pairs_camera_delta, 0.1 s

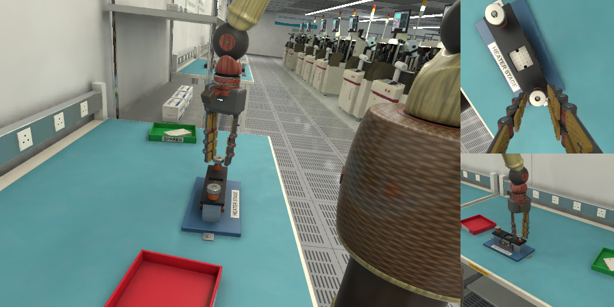R -28 4 774, -10 92 38, -90 -25 35, 38. Camera 1257, 11 -92 -38

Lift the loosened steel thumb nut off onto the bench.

position x=+0 y=+1 z=-1 rotation rx=-3.2 ry=+25.1 rz=+10.8
